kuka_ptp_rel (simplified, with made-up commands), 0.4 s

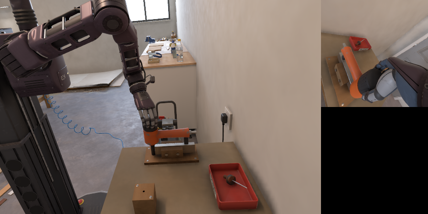R joints 113 15 -143 117 82 -75 168, 430 -150 171, 0 0 -100, 30 -95 0, 59, tips 13 3 105, 18 74 106, 4 75 106, -11 70 102, -23 72 92. Torso joints 721. Base. Camera 398 -809 524, 11 90 -41, 98 -15 -9

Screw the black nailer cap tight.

PTP_REL {A1 1.03, A2 13.17, A3 -3.81, A4 13.39, A5 -37.12, A6 6.77, A7 -26.29}
GRIP(62.7)
SET_thumb({thumb_x 0.0, thumb_y 4.2, thumb_z 0.1})
SET_index({index_x 0.0, index_y -3.8, index_z 0.1})
SET_middle({middle_x 0.0, middle_y -3.7, middle_z 0.1})
SET_torso({t1 -0.8})
